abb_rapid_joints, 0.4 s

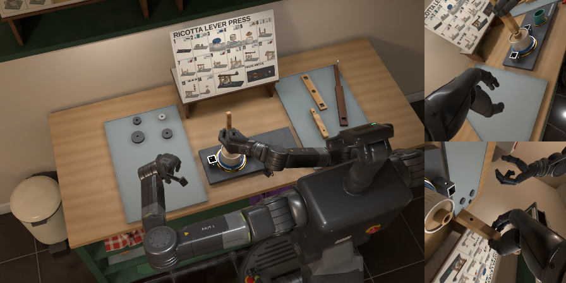R joints 37 -2 -72 103 -23 -60 -26, 440 187 229, 97 -5 -25, 5 100 0, 18, tips 15 32 124, 24 65 125, 6 65 125, -10 43 56, -22 42 51. L joints 25 91 -43 103 111 -40 -42, 383 432 153, 0 0 -100, -76 65 0, 39, tips 15 -20 124, 24 -73 125, 6 -74 126, -10 -40 66, -22 -39 59. Torso joints 367. Base. Camera -404 583 1708, 48 -19 -86, -35 -94 1
T_ROB_R: MoveAbsJ [37.3,-1.7,-72.3,103.3,-22.6,-59.6,-25.7], vmax, fine, tool0;
T_ROB_R: g_MoveTo 17.8;
T_ROB_R: Set_thumb [15.2,31.8,124.0];
T_ROB_R: Set_index [23.8,64.7,125.4];
T_ROB_R: Set_middle [5.6,64.6,125.0];
T_ROB_R: Set_ring [-10.2,43.3,55.8];
T_ROB_R: Set_little [-22.1,41.9,50.9];
T_ROB_L: MoveAbsJ [24.8,90.9,-43.4,102.6,111.5,-40.3,-42.3], vmax, fine, tool0;
T_ROB_L: g_MoveTo 38.8;
T_ROB_L: Set_thumb [14.5,-19.9,124.4];
T_ROB_L: Set_index [23.7,-73.5,125.3];
T_ROB_L: Set_middle [5.8,-73.9,125.6];
T_ROB_L: Set_ring [-9.9,-40.4,65.8];
T_ROB_L: Set_little [-21.6,-38.9,59.3];
Set_torso [367.3];
Set_base [0.0,0.0,0.0];

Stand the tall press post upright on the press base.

T_ROB_R: MoveAbsJ [40.5,-9.1,-86.7,84.6,-46.4,-55.5,-5.2], vmax, fine, tool0;
T_ROB_R: g_MoveTo 3.0;
T_ROB_R: Set_thumb [18.2,63.9,110.0];
T_ROB_R: Set_index [21.3,46.6,119.2];
T_ROB_R: Set_middle [5.1,47.8,117.2];
T_ROB_R: Set_ring [-10.3,43.5,55.7];
T_ROB_R: Set_little [-21.7,41.9,50.8];
T_ROB_L: MoveAbsJ [24.7,90.8,-43.5,102.7,111.3,-40.1,-42.2], vmax, fine, tool0;
T_ROB_L: Set_thumb [14.4,-20.0,124.4];
T_ROB_L: Set_index [23.7,-72.7,125.3];
T_ROB_L: Set_middle [5.8,-73.2,125.6];
T_ROB_L: Set_ring [-10.0,-40.3,65.4];
T_ROB_L: Set_little [-21.4,-38.9,59.4];
Set_torso [368.6];
Set_base [0.0,0.1,0.0];
